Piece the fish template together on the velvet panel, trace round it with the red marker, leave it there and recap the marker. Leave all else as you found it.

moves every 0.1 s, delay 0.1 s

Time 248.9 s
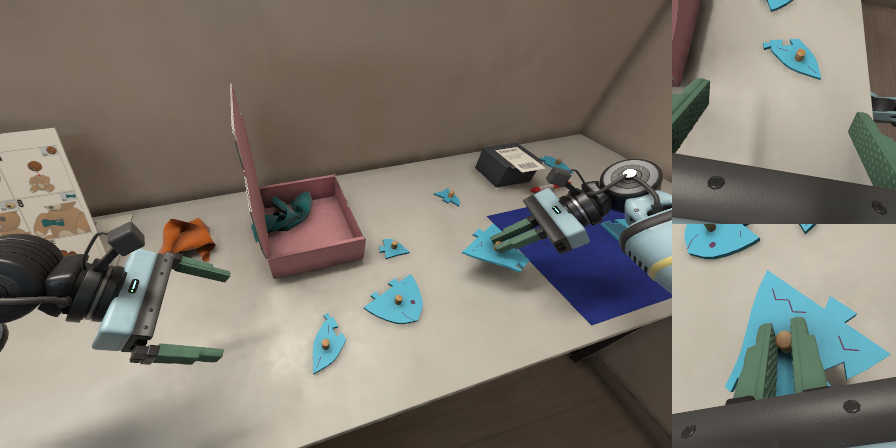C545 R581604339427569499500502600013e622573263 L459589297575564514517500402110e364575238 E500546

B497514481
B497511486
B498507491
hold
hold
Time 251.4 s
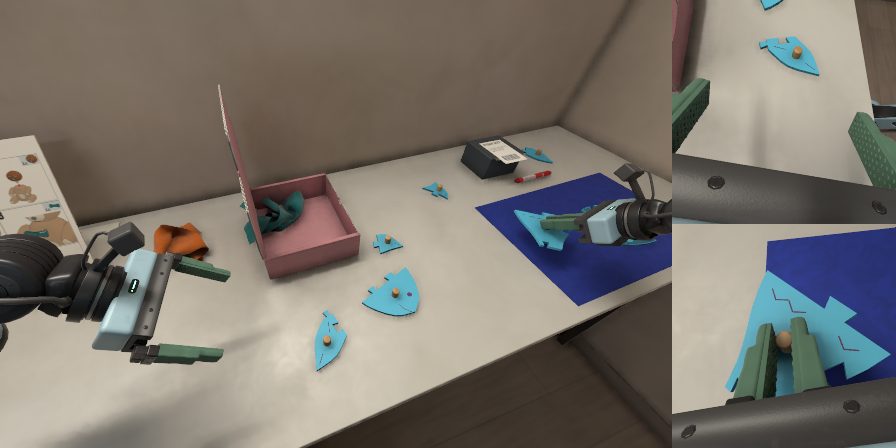C545 R619606357468569564590500544013e634569245 L459589297575564514517500402110e364575238 E500546

R522500509501519499500
R523500509501519499500
R523500508500518500500
R523500508500518500500
R523501508500518500500
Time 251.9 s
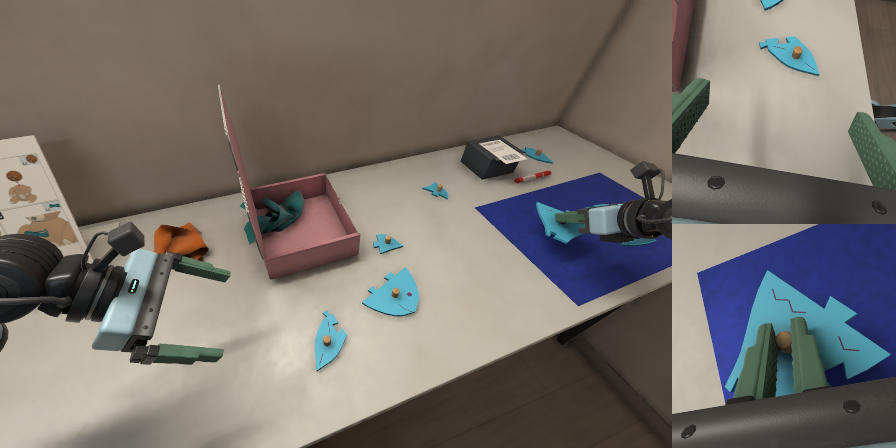C545 R631606362493569572599499511013e634569245 L459589297575564514517500402110e364575238 E500546

R523501508500518500500
R523500507500518500500
R522500507500518500500
R523500507500519500500
R523500507500519500500
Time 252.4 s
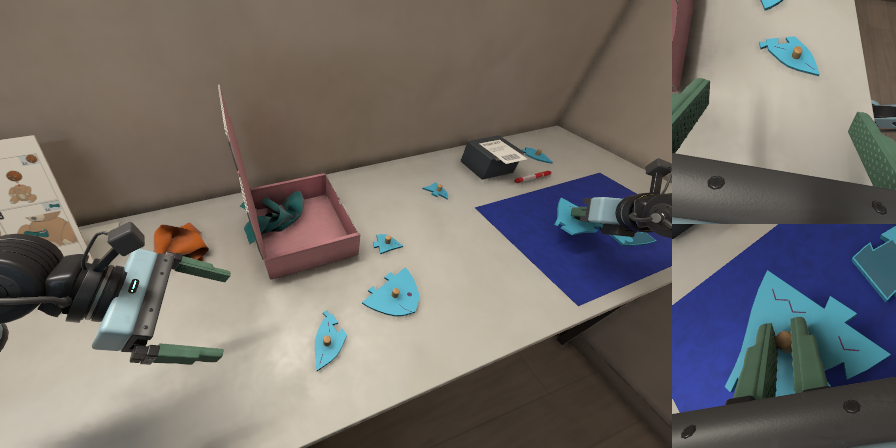C545 R643606366517569570597499477013e631571250 L459589297575564514517501402110e364575238 E500546

R522502506500518499500
R522505506500518499500
R520509505500516500500
R513512503500510500500
R504513501
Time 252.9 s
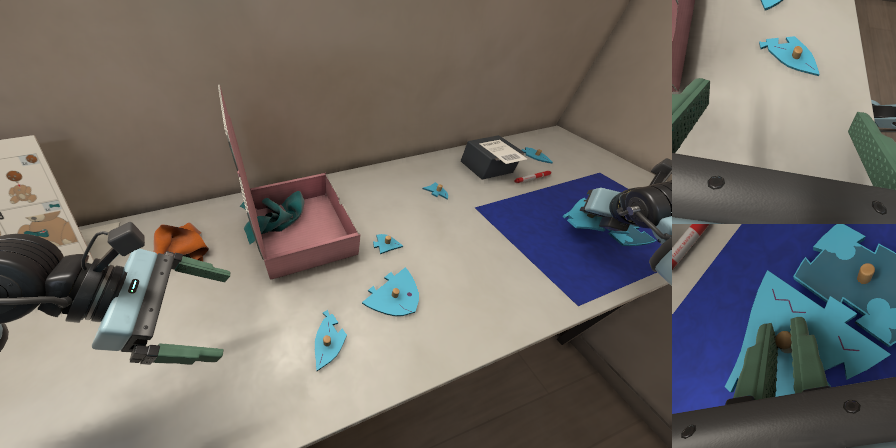C545 R654610368537569562587498450013e625573257 L459589297575564514517500402110e364575238 E500546

R500508500
hold
hold
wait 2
R506502501
R512504503
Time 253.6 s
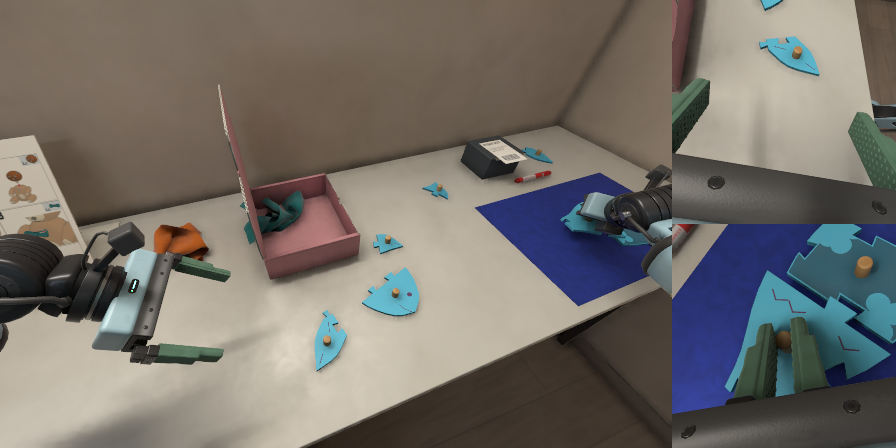C545 R655612368537569562587498450013e625574258 L459589297575564514517500402110e364575238 E500546

R512508503
R509512502
R504512501
R501509501
R500505500500501500500
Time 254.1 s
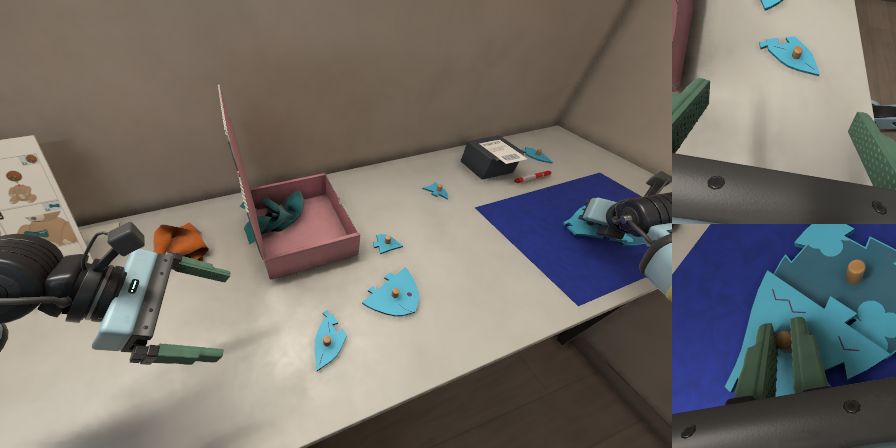C545 R659618369537569562587498450013e623575260 L459589297575564514517500402110e364575238 E500546

hold
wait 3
R500500500
R500502500
R500504500
R500505499
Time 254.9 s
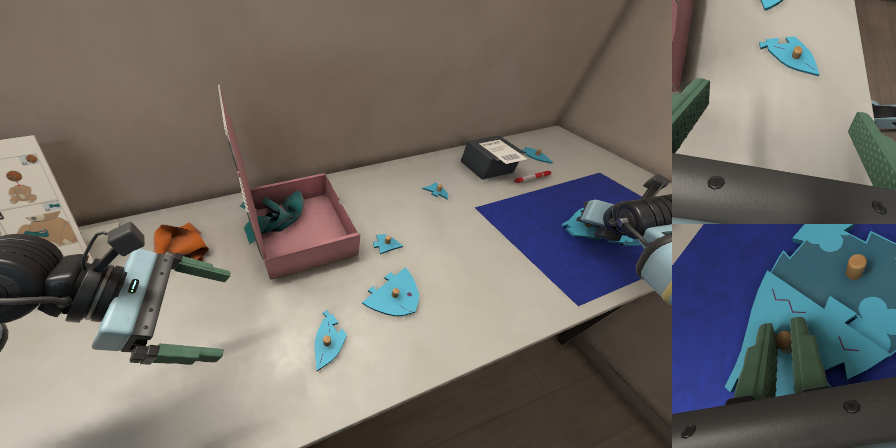C545 R659618369537569562586499450013e622575260 L459589297575564514517500402110e364575238 E500546

R500504499
R500503500
hold
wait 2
R500501500
R500500500500500500519
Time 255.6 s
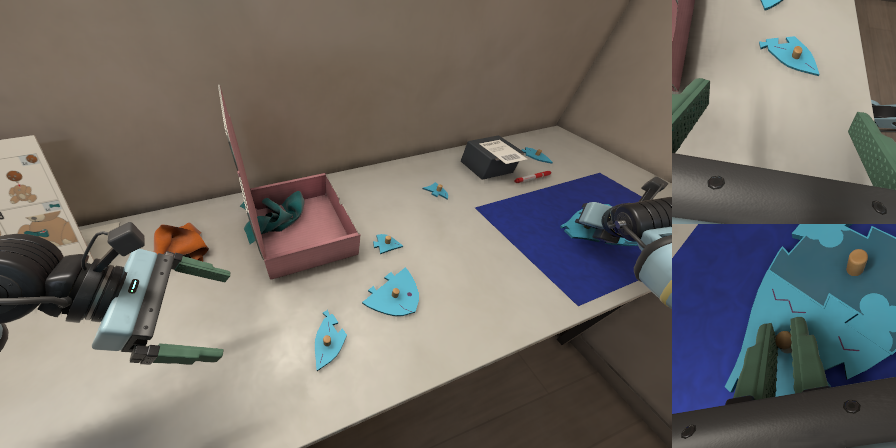C545 R659619369537569562586499450013e622575260 L459589297575564514517500402110e364575238 E500546

hold
hold
hold
R500499500
R500494500
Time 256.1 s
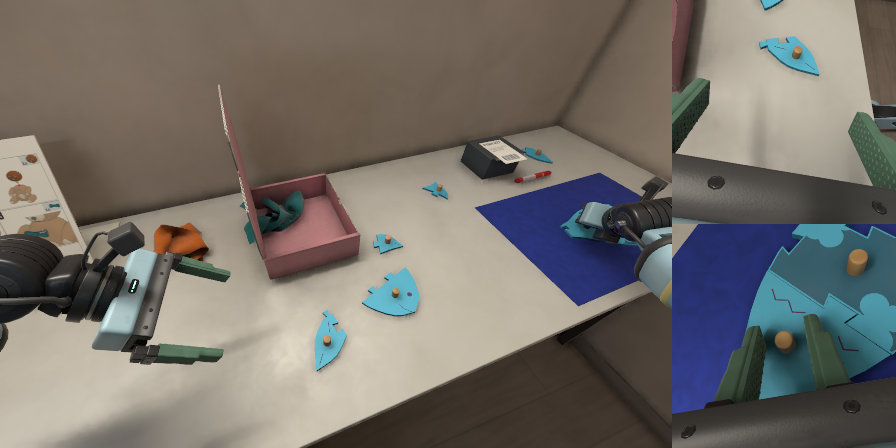C545 R659619369537569562586499450032e622575260 L459589297575564514517500402110e364575238 E500546

R499488499
R496477494
R491471489500498500503
R476475490500491500500
R462484492500485501500
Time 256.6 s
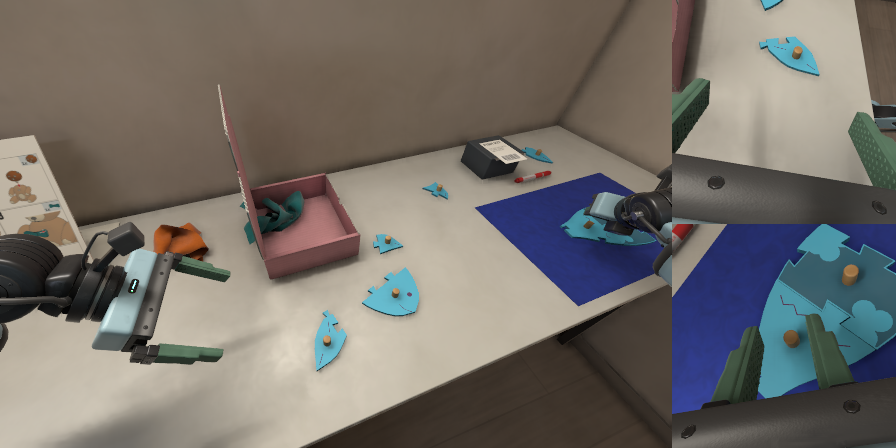C545 R651607366532569565590499457035e628573254 L459589297575564514517501402110e364575238 E500546

R456493496500482501500
R456498498500481501504
R456501499500480500500
R457501499500480500500
R457501498500480501500
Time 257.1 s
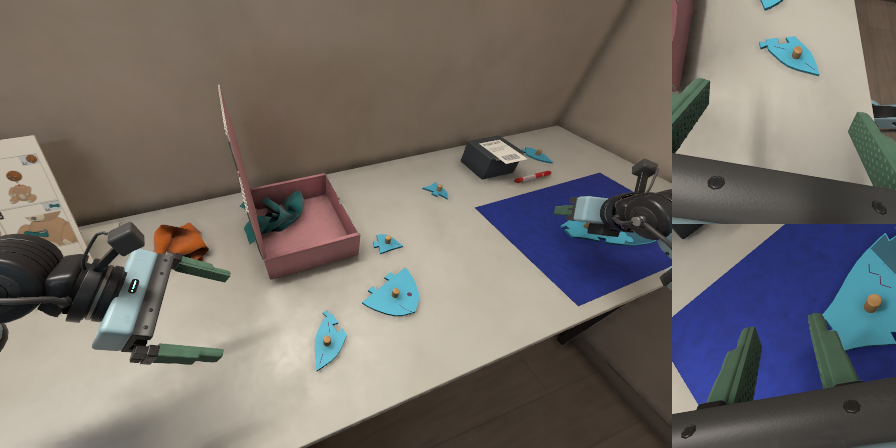C545 R630606365509569572599500487039e631572248 L459589297575564514517500402110e364575238 E500546

R456500498501480501504
R457500498501481501500
R457501498500481500500
R457500498500481500500
R456500497500481501504
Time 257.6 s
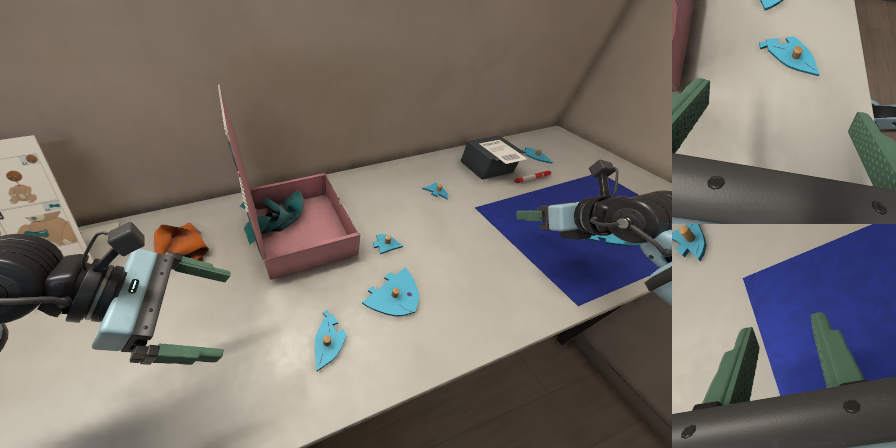C545 R607606364483568571597500523043e630573249 L459589297575564514517500402110e364575238 E500546

R456501496501480501500
R457501496501480501500
R458500497500481500500
R458500497500481500504
R457500496500481500500
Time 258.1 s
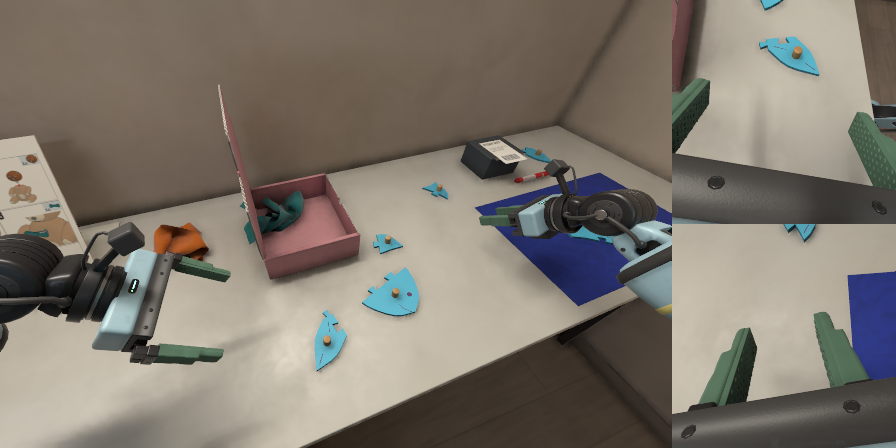C545 R584607362458568560583501556051e626576254 L459589297575564514517500402110e364575238 E500546

R457500495500481501500
R458500495501481501500
R458501495501481500504
R459500495500481500500
R459500495500480500500
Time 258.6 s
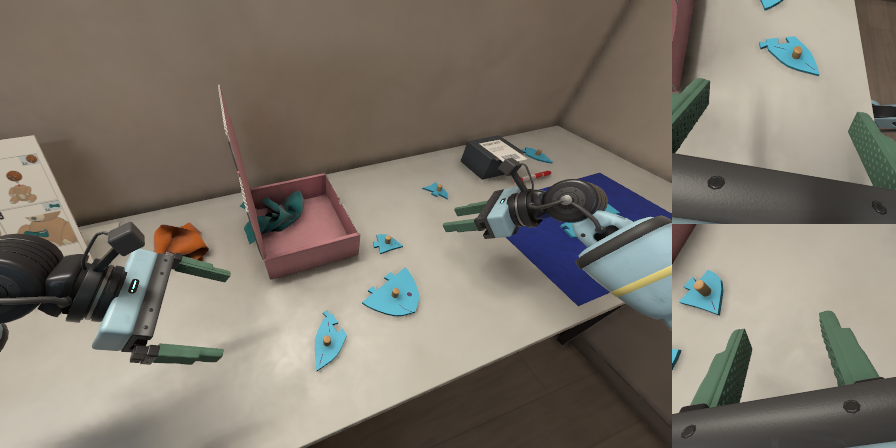C545 R561607360439567542558501582055e617579263 L459589297575564514517500402110e364575238 E500546

R459500495500481500500
R459500495500481500505
R460500494500481501500
R462500494501482501500
R471501496501487500500
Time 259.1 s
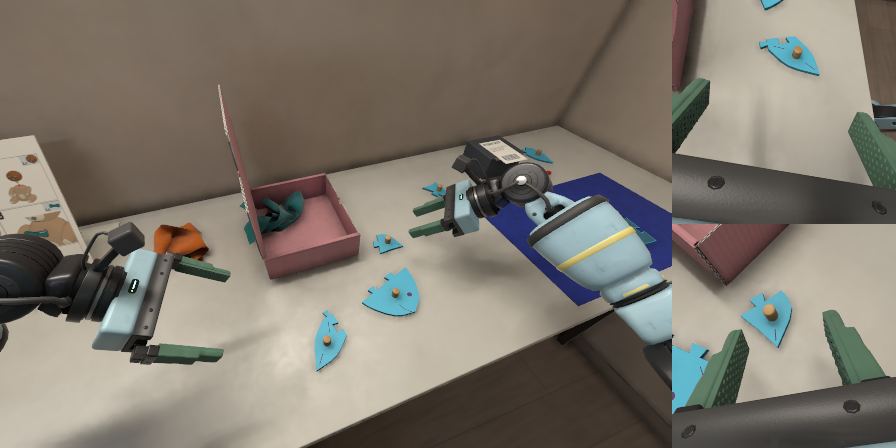C545 R539607357427566518525501597060e605579274 L459589297575564514517500402110e364575238 E500546

R481500498500491500500
R492500499
hold
hold
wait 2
R497507500500500500489
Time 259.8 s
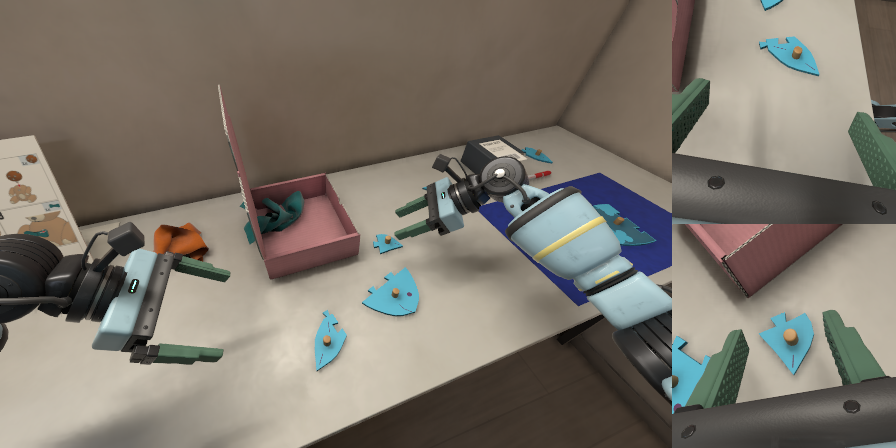C545 R534607356426566512518501598060e601579277 L459589297575564514517500402110e364575238 E500546

R495514501500500500476
R492519501500500499500
R492519502501500499490
R492519501
R494517501
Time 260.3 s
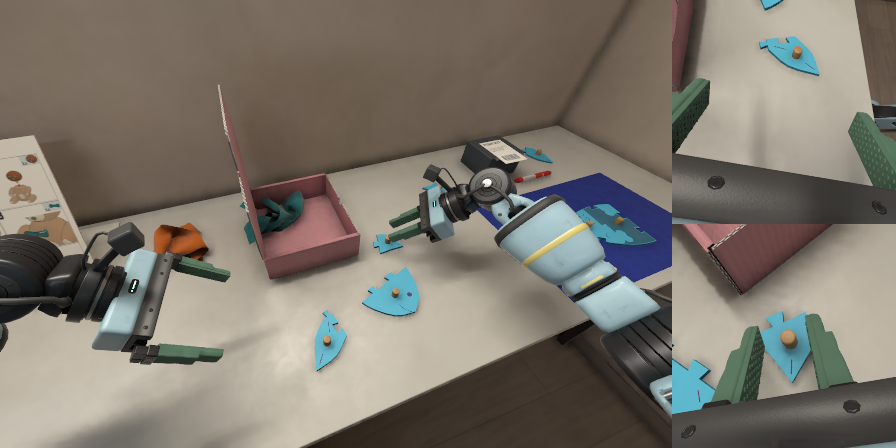C545 R531615357426566513517501598034e598582277 L459589297575564514517500402110e364575238 E500546

R495512501
R497508501
R499504500
hold
hold
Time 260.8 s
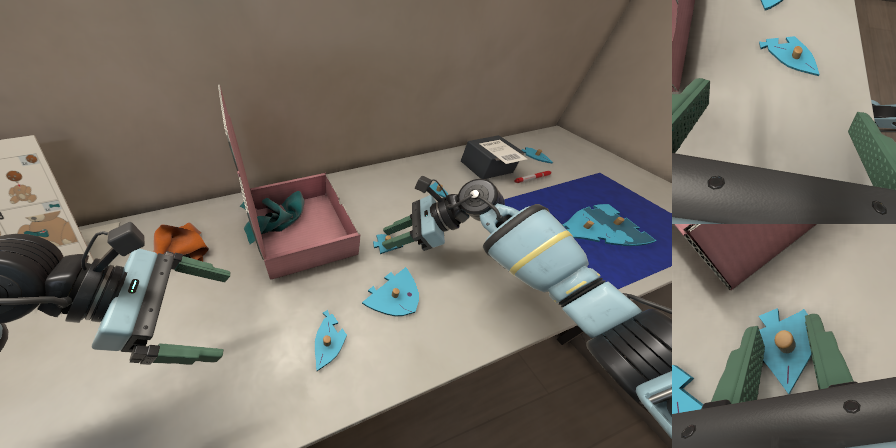C545 R529620357426566513517501598034e596583278 L459589297575564514517500402110e364575238 E500546

R500500500500500500466
hold
hold
hold
R500499500
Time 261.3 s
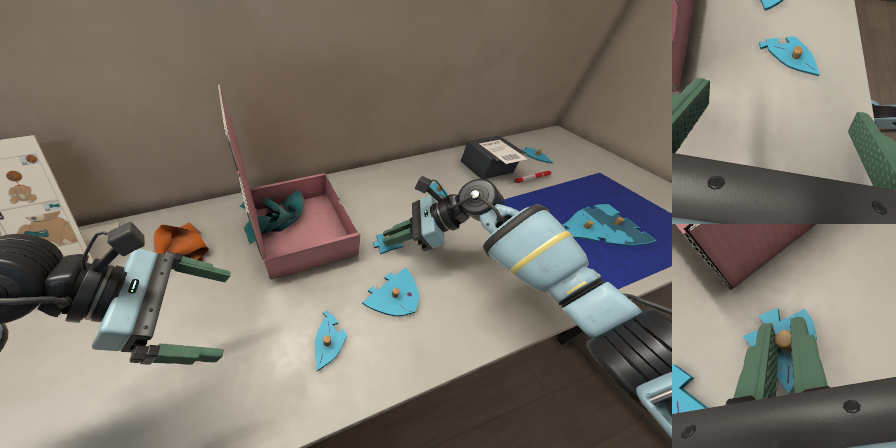C545 R529620357426566513517501598012e596583277 L459589297575564514517500402110e364575238 E500546

R500496500
R501491500
R502485500
R504480500
R509477499
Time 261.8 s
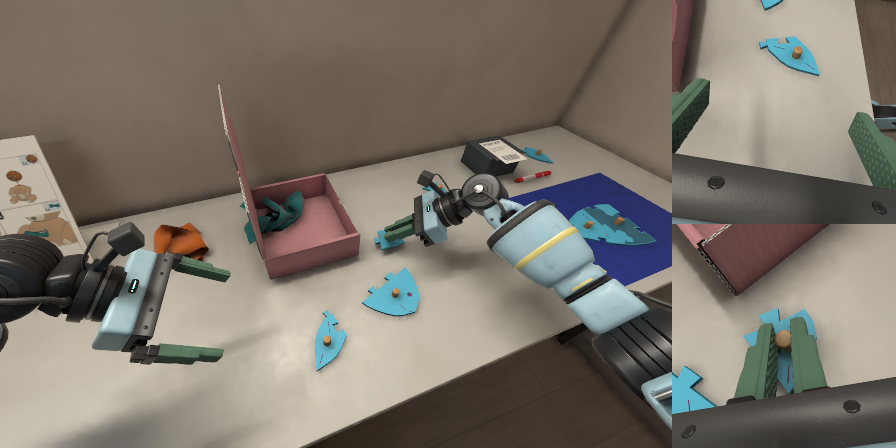C545 R530614357426566513518500598012e598581278 L459589297575564514517500402110e364575238 E500546

R513476497
R513479497
R509485499
R505493500
hold
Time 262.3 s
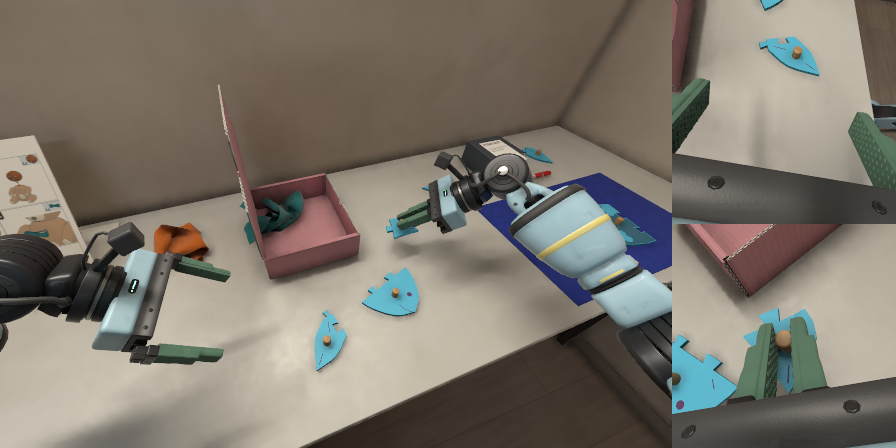C545 R535605356426566513518501598012e602578277 L459589297575564514517500402110e364575238 E500546

hold
R508500500500503500500
R517500499500508500500
R529500499500513500500
R537501499500517501500
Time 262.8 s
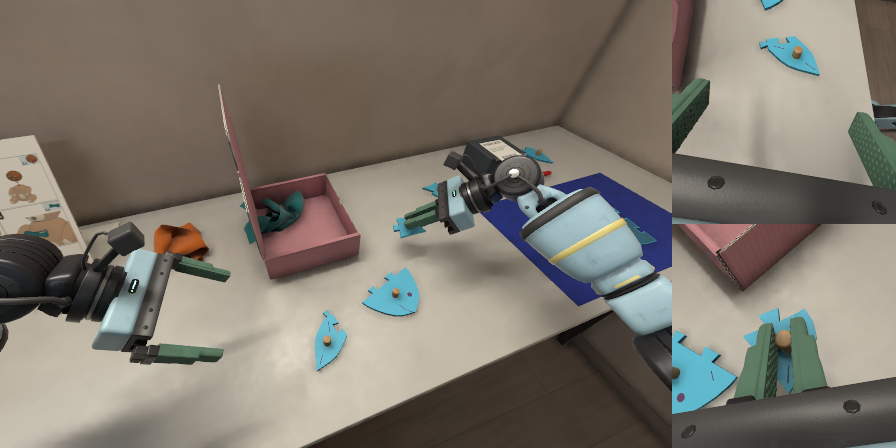C545 R542605356428567521528500596012e608578273 L459589297575564514517500402110e364575238 E500546

R542501500500519501500
R543501499500519500500
R543500499500519500500
R543501499500518500500
R543501499500518500500
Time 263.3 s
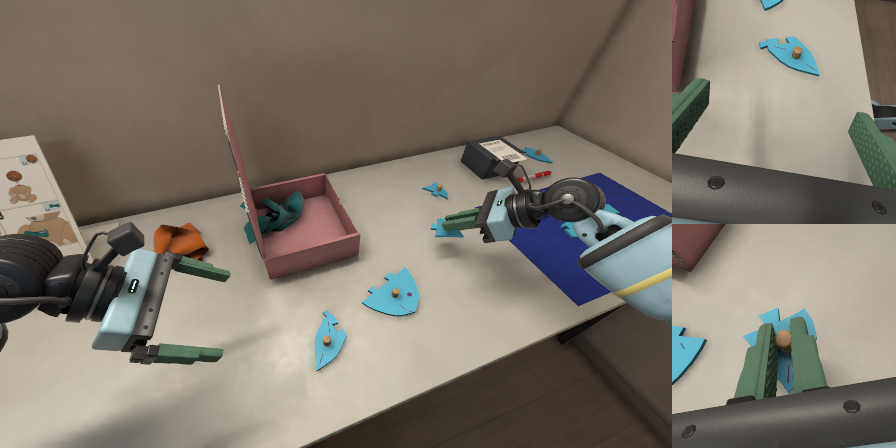C545 R565605355440566544560500580012e623577258 L459589297575564514517500402110e364575238 E500546

R544501499500519500500
R544501499500519500500
R544501498500519500500
R544500498500519500500
R544500498500519499500
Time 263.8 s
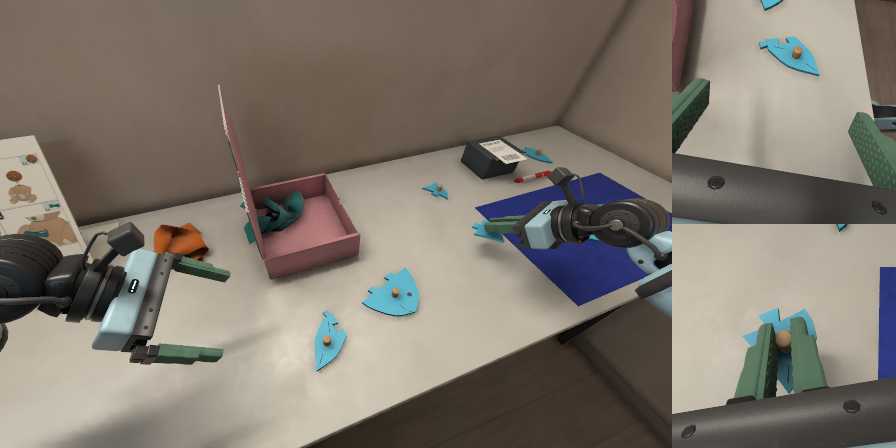C545 R589605354459566563584500554012e632572246 L459589297575564514517500402110e364575238 E500546

R544501498500519499500
R544501498500519500500
R545501497500519500500
R545501497500519500500
R545501496500519500500
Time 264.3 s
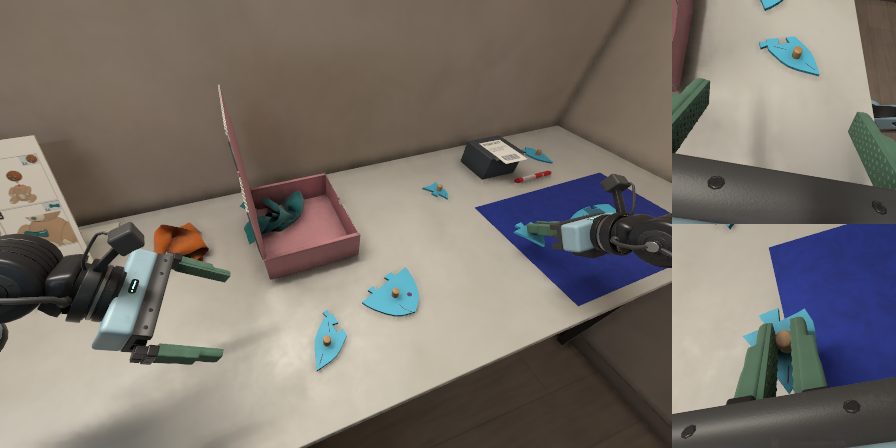C545 R616606352487567573598500518012e637567237 L459589297575564514517500402110e364575238 E500546

R545501496500519500500
R545501496500520499500
R545501496500520499500
R545501496500519500500
R545501495500519500500
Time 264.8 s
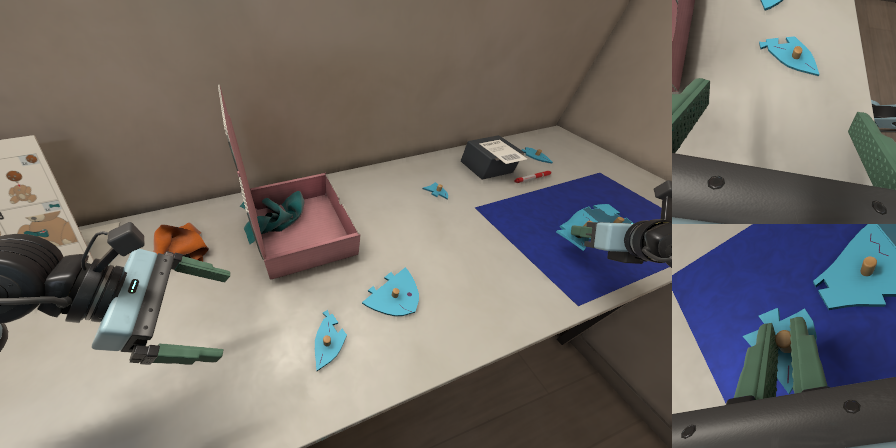C545 R638606350511566574599499486012e639565233 L459589297575564514517500402110e364575238 E500546

R545501495500519500500
R544501495500519499500
R542505495500519499500
R538509495500517500500
R523513497500510500500
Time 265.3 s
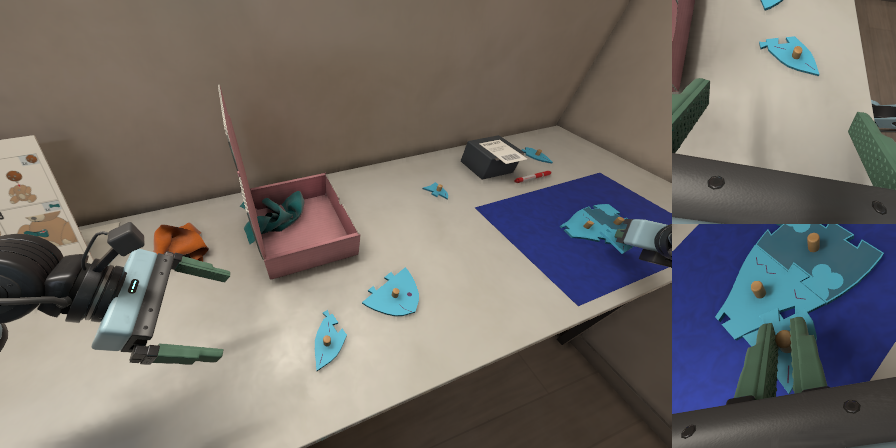C545 R662609347537566565588498452012e638567234 L459589297575564514517500402110e364575238 E500546

R508513499
R501509500
hold
hold
hold
R498500506500501500500
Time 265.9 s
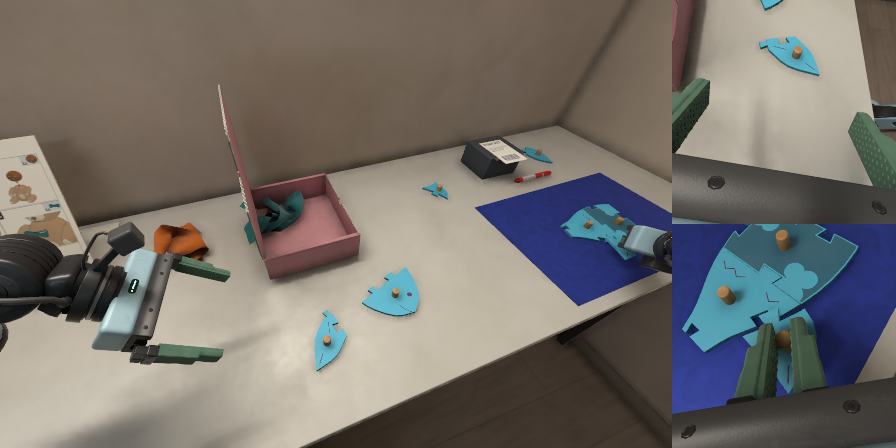C545 R663612347538566565587498451012e637569235 L459589297575564514517500402110e364575238 E500546

R496502511
R496507512
R497512510
R498512506
R499508502
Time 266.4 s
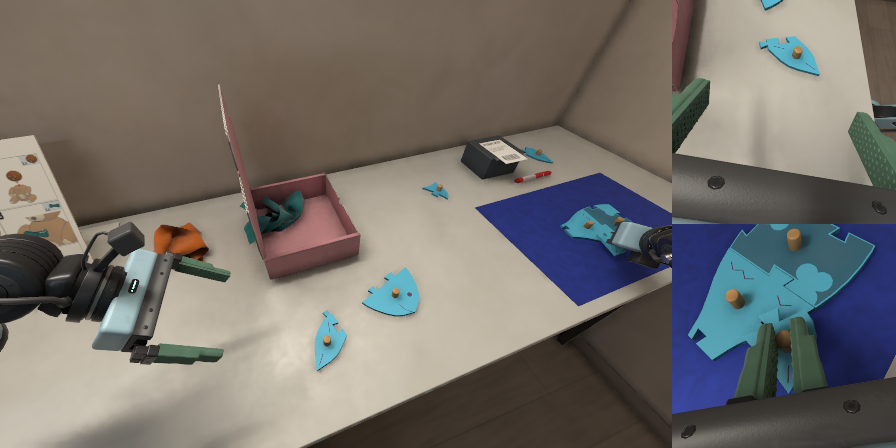C545 R661616352539566564587498450012e633574240 L459589297575564514517500402110e364575238 E500546

R500504499
hold
hold
hold
R500501500
R500503500
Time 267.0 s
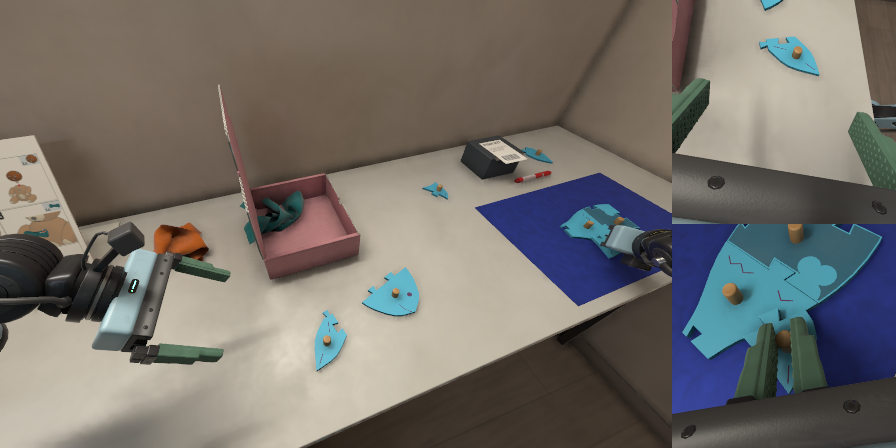C545 R661617352539566564587498450012e633575240 L459589297575564514517500402110e364575238 E500546

R500505501
R500505501
R500504500
R500503500
hold
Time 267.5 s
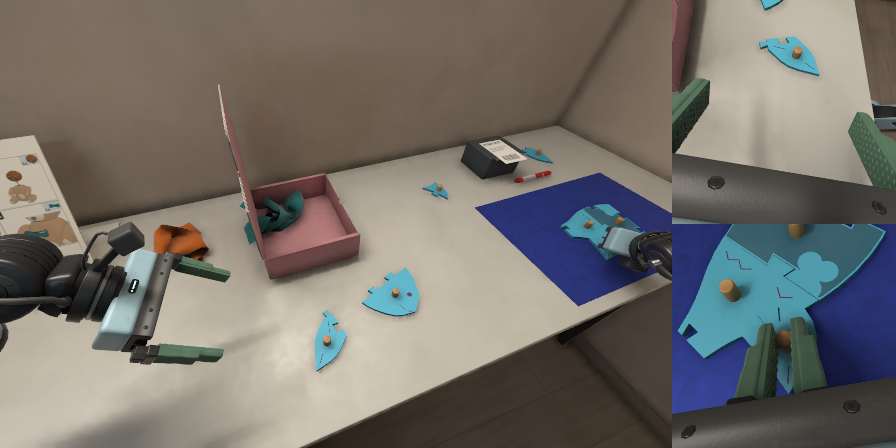C545 R661619352539566565587498450012e633576240 L459589297575564514517501402110e364575238 E500546

hold
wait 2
R500500500499500500520
hold
hold
R500500500
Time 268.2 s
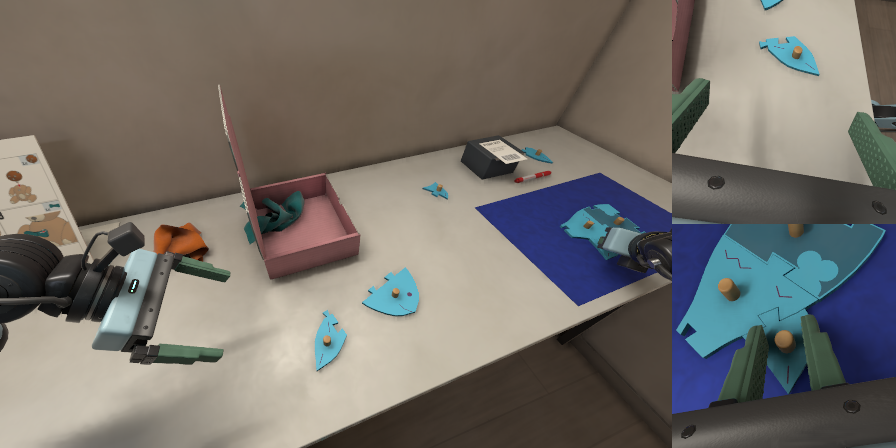C545 R661619352539566564587497450032e632575240 L459589297575564514517500402110e364575238 E500546

R500499500
R500494500
R499488499e505491498
R497478495
R491471489500499501500
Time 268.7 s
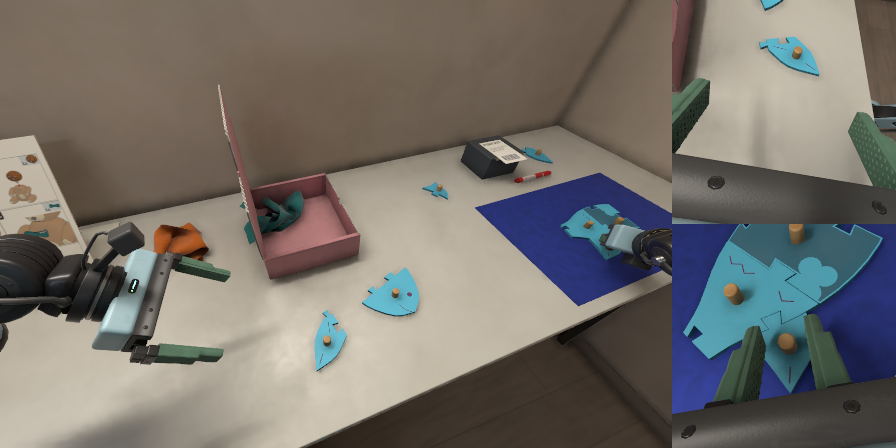C545 R660613350539566564587498450032e634572239 L459589297575564514517500402110e364575238 E500546

R476474485500493501500
R462483484500487500500
R455492486499483500500
R453498489499481501500
R452501490499481501500
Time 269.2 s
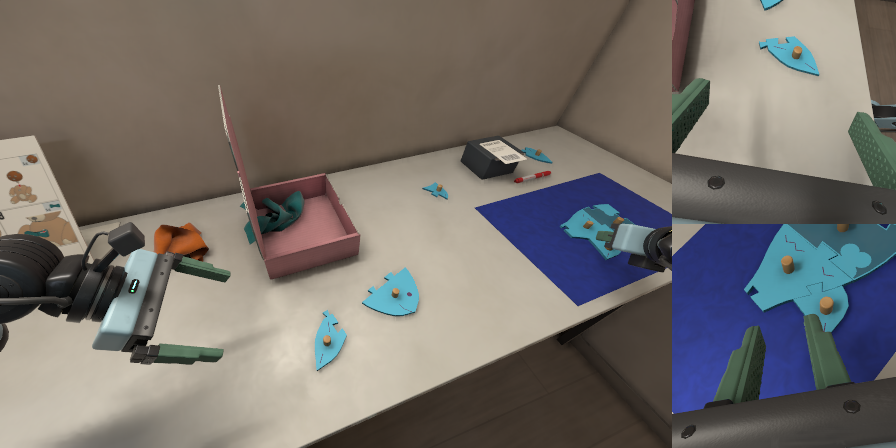C545 R642606344523567571596498471032e641562229 L459589297575564514517500402110e364575238 E500546

R452501489499481500500
R452501488499481500500
R453501488499481501500
R453501488499481501500
R453500488500481501500
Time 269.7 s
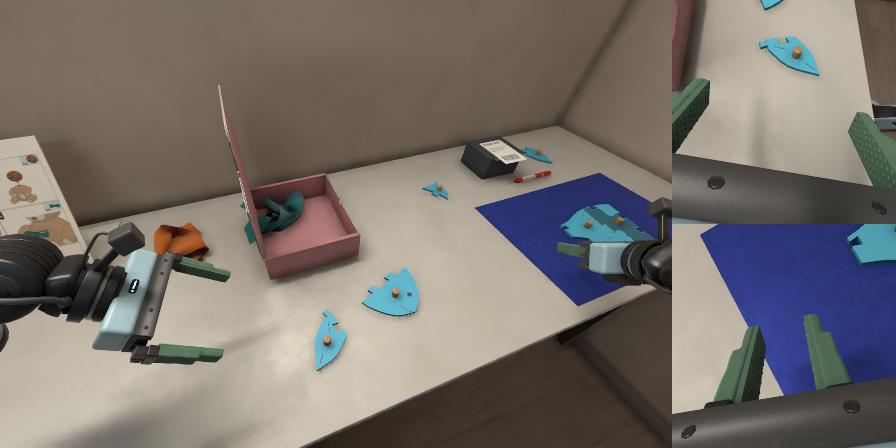C545 R616606338497568573600498506032e643557226 L459589297575564514517500402110e364575238 E500546

R453500488500481501500e501495501
R453501487499481500500
R454500487499481500500
R453500487500481500500
R453500487500481500500
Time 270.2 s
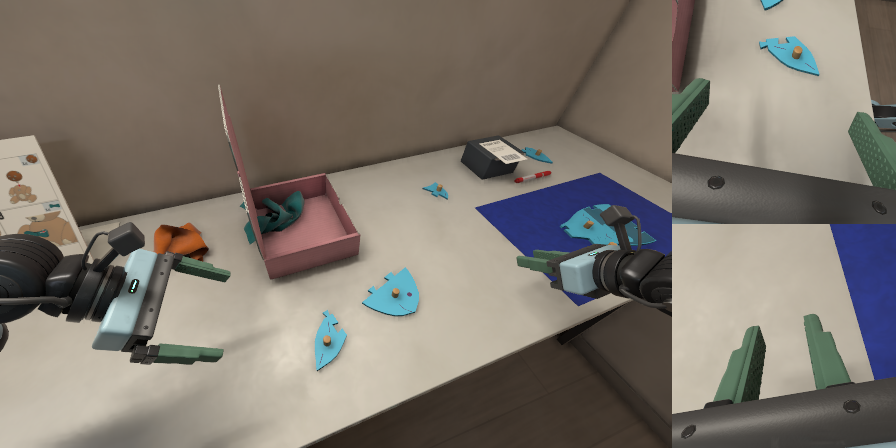C545 R591606331472569567592499540032e642558227 L459589297575564514517500402110e364575238 E500546

R453500487499481500508
R454500486499481500500
R455500486500482500512
R454501486500482500500
R454500486499481500509
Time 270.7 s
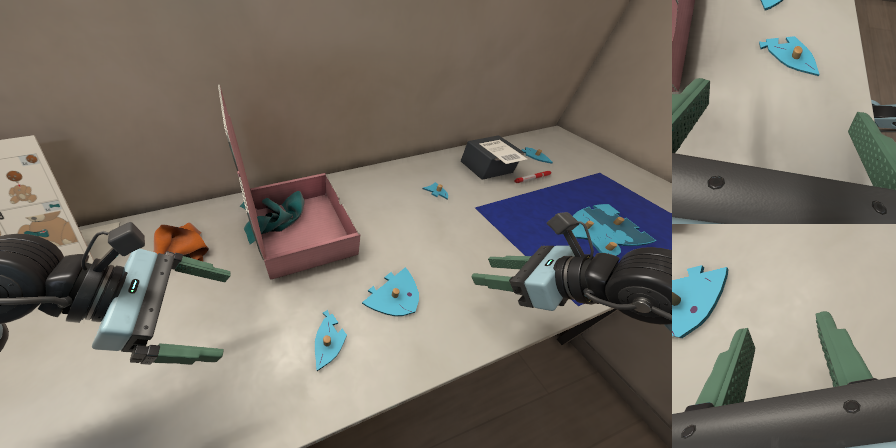C545 R566607324451569553573499569050e638567233 L459589297575564514517501402110e364575238 E500546

R455500486499481500500
R455500486499481500510
R455500485500481500500e484517523
R455500485500482500509e483515524
R455500485500482500500
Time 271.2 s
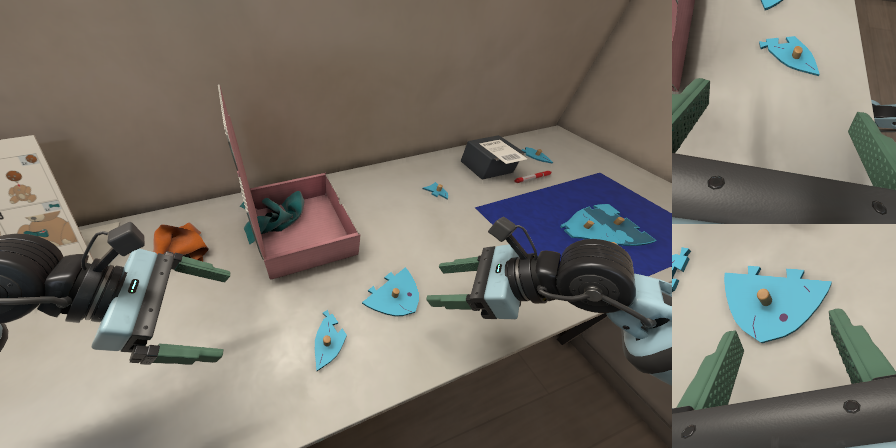C545 R541606317436570532545500589078e630577245 L459589297575564514517500402110e364575238 E500546

R456500485499481500510
R456501485499481499500
R456500485500482499510
R457500485500482500500
R458500485499482500509
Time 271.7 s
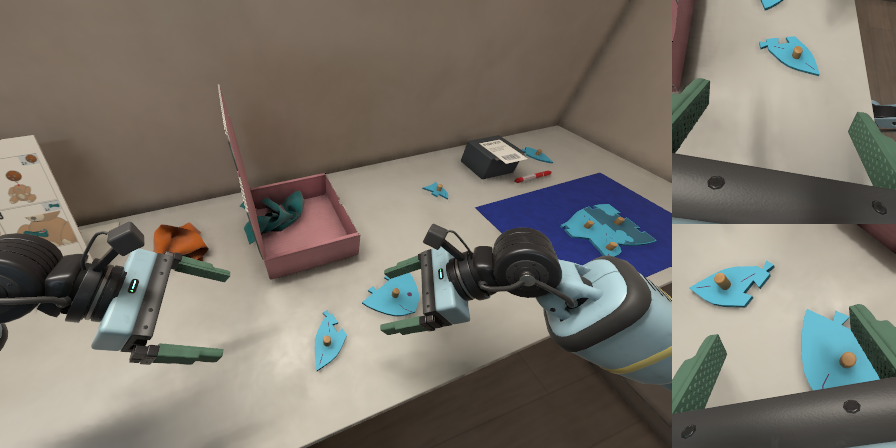C545 R517606309429570508511500599098e616585259 L459589297575564514517500402110e364575238 E500546

R458500485499482500500
R459500486500482499503
R469500489500486499500
R481500493500492500500
R492500496
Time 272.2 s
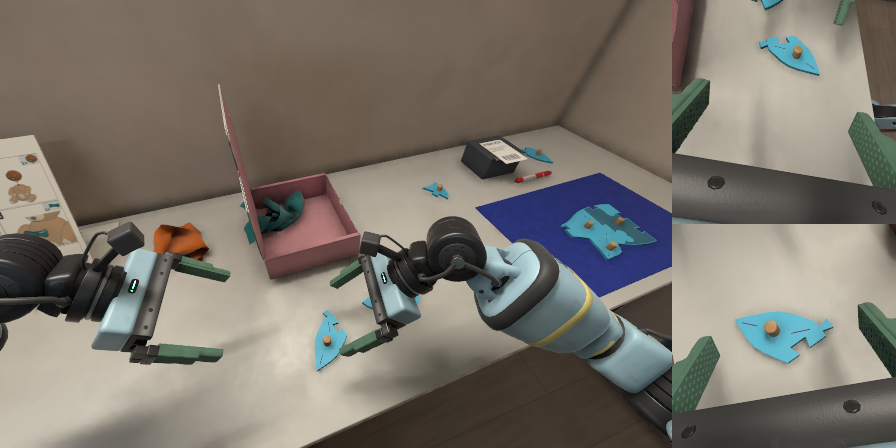C545 R499607302430571488484501599110e601588270 L459589297575564514517500402110e364575238 E500546

R497500499500499500500
hold
hold
R499506496500500500468
R496512493500500500460
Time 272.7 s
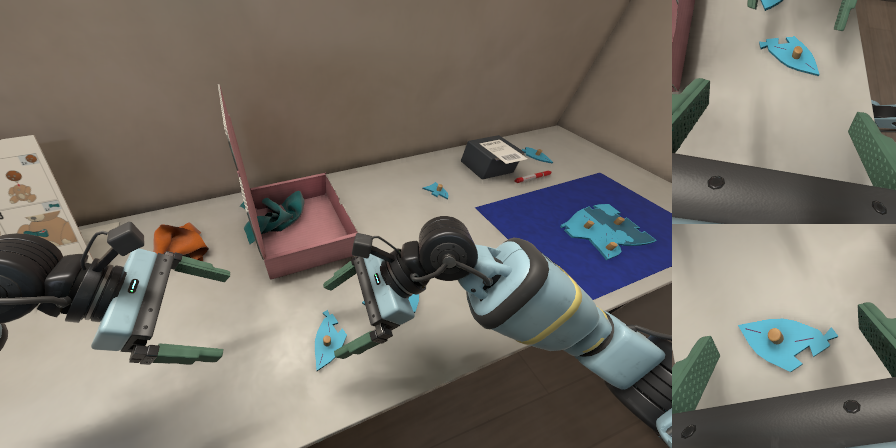C545 R498607302431571487483501599101e600588271 L459589297575564514517500402110e364575238 E500546

R494517491500500500460
R493520490500500500460
R494519493501500500462
R494516496
R496512499
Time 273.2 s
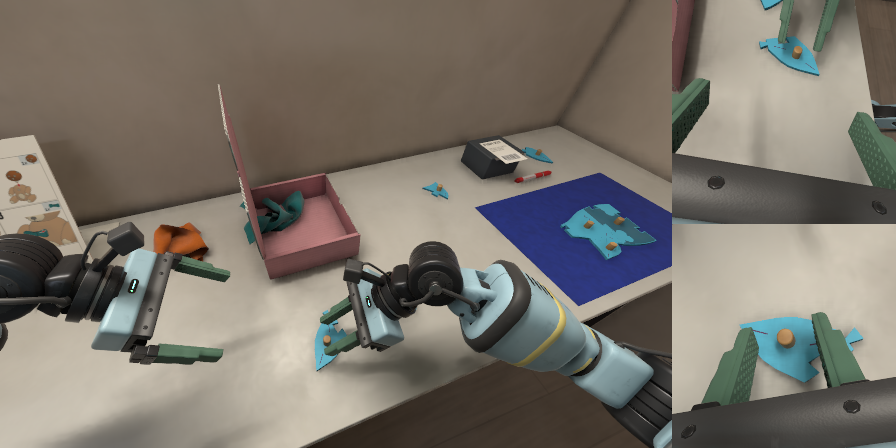C545 R495617298431571488483500599034e599593267 L459589297575564514517500402110e364575238 E500546

R497508499
R499504500
hold
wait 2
R500500500500500500466
hold
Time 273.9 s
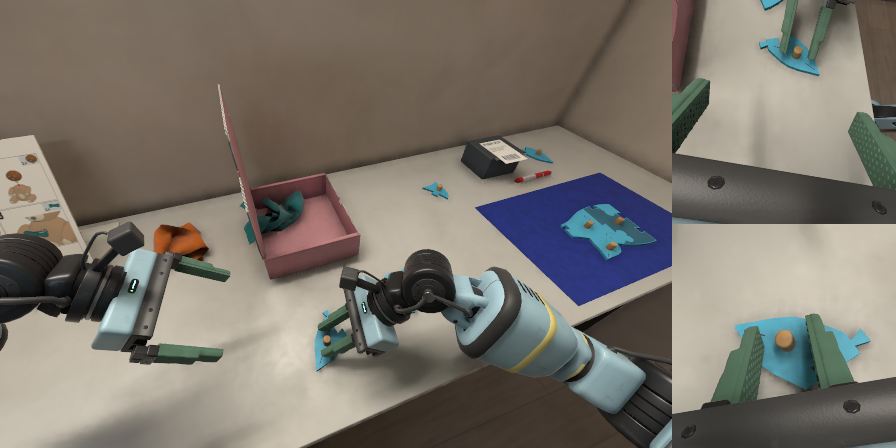C545 R494619298431571488483501599034e598594267 L459589297575564514517500402110e364575238 E500546

hold
hold
hold
hold
R500498500
R500494500
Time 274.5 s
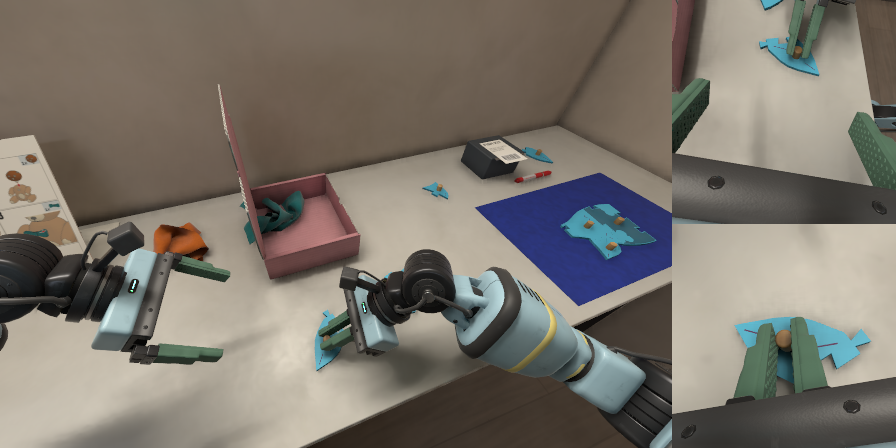C545 R494619297431571488483501599012e598594267 L459589297575564514517500402110e364575238 E500546

R501488501
R502483501
R506478501
R511475502
R513477502
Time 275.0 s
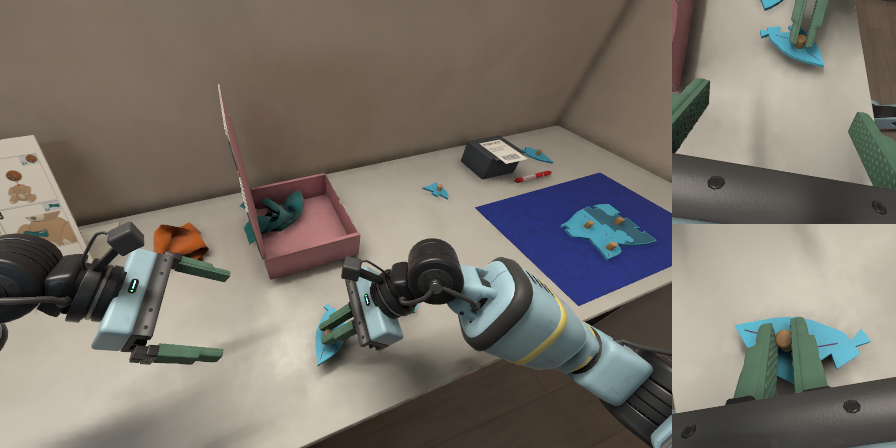C545 R496610298431571488483500599012e600590269 L459589297575564514517500402110e364575238 E500546

R512483502
R508490501
R503495500
hold
hold
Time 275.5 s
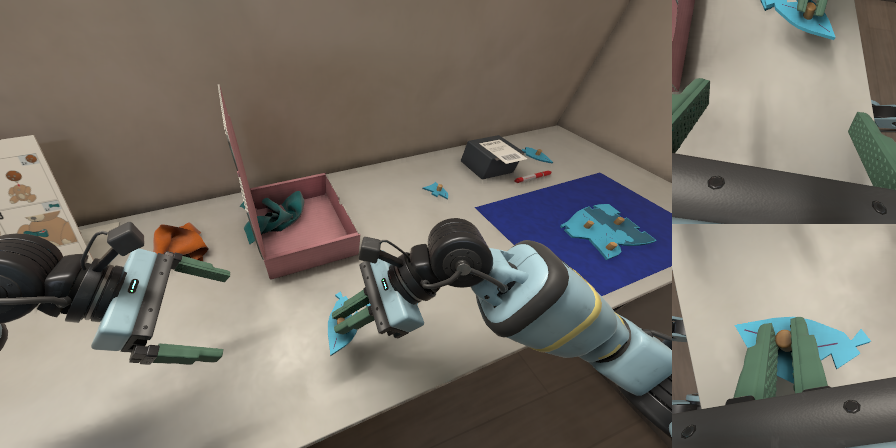C545 R500604299431571488483501599012e603587270 L459589297575564514517500402110e364575238 E500546

hold
R507501505500503500500
R516501511500507500500
R527500518500512501500
R534500524500516501500
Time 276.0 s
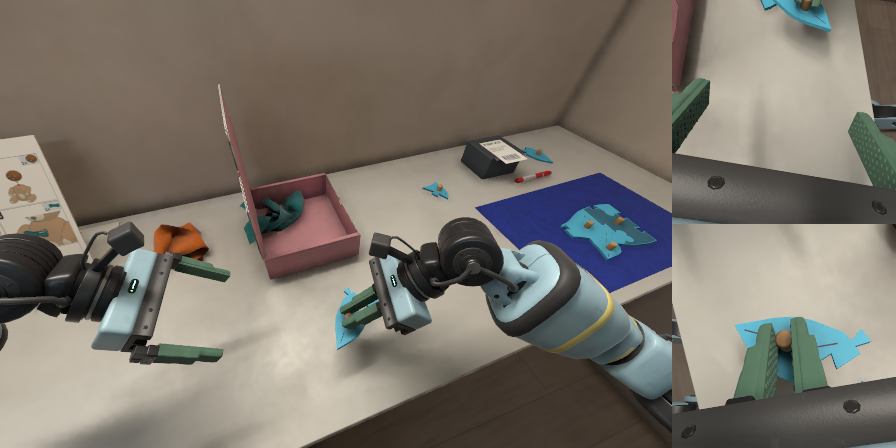C545 R507604303430571495493501600012e608586266 L459589297575564514517500402110e364575238 E500546

R538501526500518500500
R540501526500519500500
R540500526500518500500
R540501527500518500500
R540501527500519500500
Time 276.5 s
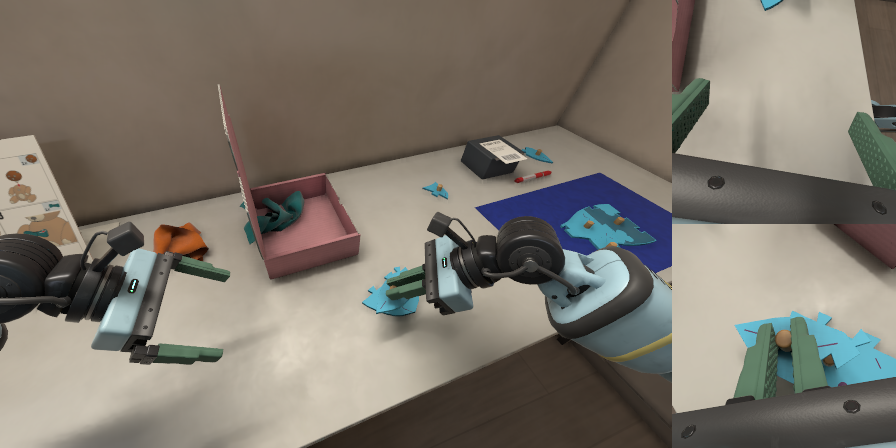C545 R528604317432571518527501596012e621582256 L459589297575564514517500402110e364575238 E500546

R540501526500519500500
R540501526500518499500
R541500526500518499500
R541500526500518500500
R541501526500518500500
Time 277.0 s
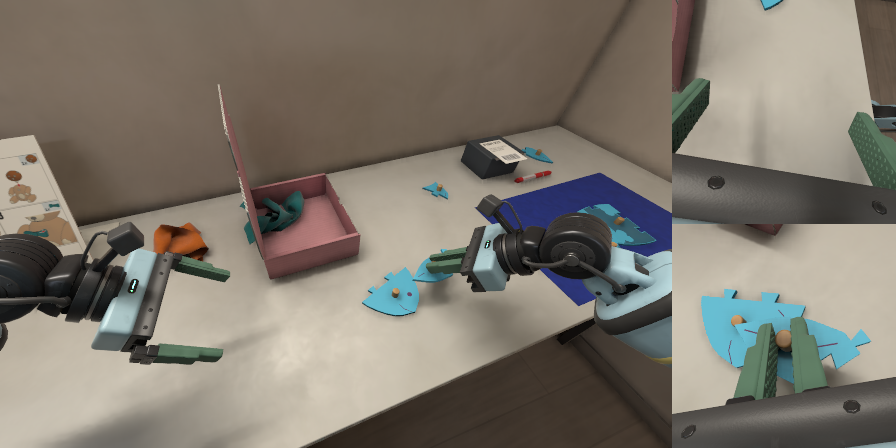C545 R550605331442571540558501582012e628577249 L459589297575564514517500402110e364575238 E500546

R542501526501519500500
R542501526501519500500e508491493
R542501525500519500500
R542500525500518500500
R542501525500518500500
